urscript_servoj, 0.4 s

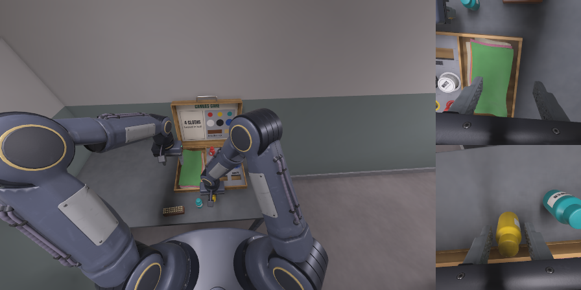R joints -39 57 -8 114 -28 23 60, 346 8 44, 1 0 -100, -1 100 0, 44. L joints -20 23 -12 105 -18 56 19, 436 181 233, 1 0 -100, 0 100 0, 69. Torso joints 570. Base. Head -3 49. Camera 51 -3 781, 66 -3 -75, -5 -100 0
servoj([-0.6781, 0.9936, -0.1336, 1.9858, -0.4830, 0.4026, 1.0522]) # right
rq_move(154) # right
servoj([-0.3530, 0.4087, -0.2170, 1.8281, -0.3217, 0.9852, 0.3401]) # left
rq_move(96) # left
set_torso([0.570])
set_base([0.000, 0.000, 0.0000])
set_head([-0.0494, 0.8505])

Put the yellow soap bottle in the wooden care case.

servoj([-0.6782, 0.9966, -0.1328, 1.9837, -0.4821, 0.4035, 1.0524]) # right
rq_move(172) # right
set_head([-0.0473, 0.8510])
